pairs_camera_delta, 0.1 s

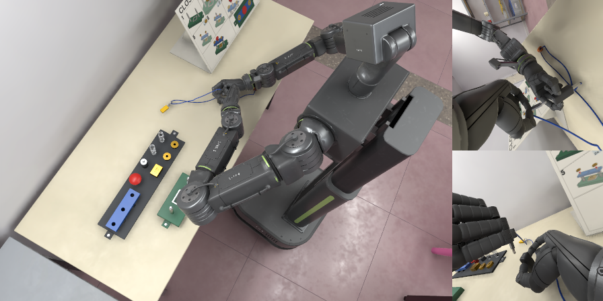R -29 -183 1389, -54 84 -4, -84 -53 12, 7, tips 16 25 91, 15 51 92, 6 38 52, -9 37 47, -18 35 43. L -21 -216 1334, -66 -50 57, -73 62 -29, 0, tips 15 -33 91, 16 -43 92, 6 -37 56, -8 -35 50, -18 -34 45. Base. Camera 1292, 8 -35 -94

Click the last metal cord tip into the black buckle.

R: position x=+0 y=+0 z=+0 grip=-7 thumb thumb_x=+1 thumb_y=+9 thumb_z=-4 index index_x=+1 index_y=-8 index_z=-4 middle middle_x=+0 middle_y=+0 middle_z=+0 ring ring_x=+0 ring_y=-1 ring_z=+0 little little_x=+1 little_y=-1 little_z=+1 | L: position x=+0 y=+0 z=+0 thumb thumb_x=+0 thumb_y=-4 thumb_z=-2 index index_x=+0 index_y=+3 index_z=-2 middle middle_x=+0 middle_y=+0 middle_z=+0 ring ring_x=+0 ring_y=+0 ring_z=+0 little little_x=+0 little_y=+0 little_z=+0 | base forward=+0 left=+0 turn_left=+0.0
